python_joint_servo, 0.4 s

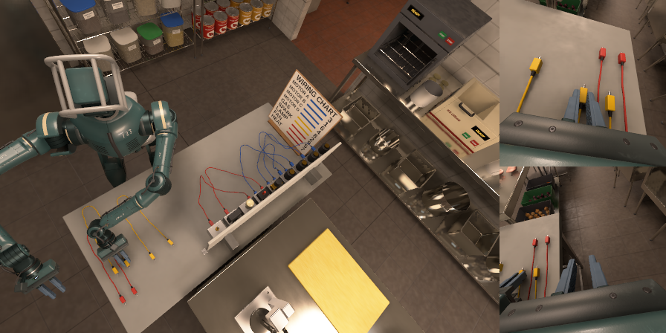R joints 110 53 -120 86 95 -30 11, 651 -279 120, 68 29 -67, 40 -92 0, 24. L joints 88 -12 -108 61 49 -82 105, 598 -62 17, 68 28 -68, 39 -92 0, 13. Torso joints 333. Base. Camera 735 240 1267, -34 28 -90, 28 94 19
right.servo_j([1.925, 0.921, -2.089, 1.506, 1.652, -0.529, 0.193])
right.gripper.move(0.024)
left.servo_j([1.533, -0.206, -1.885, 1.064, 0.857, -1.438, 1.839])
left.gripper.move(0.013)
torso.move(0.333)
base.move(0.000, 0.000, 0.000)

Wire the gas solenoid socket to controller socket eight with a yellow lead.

right.servo_j([1.965, 0.889, -2.148, 1.619, 1.477, -0.504, 0.438])
left.servo_j([1.655, -0.100, -1.844, 1.291, 0.927, -1.534, 1.876])
left.gripper.move(0.000)
torso.move(0.332)
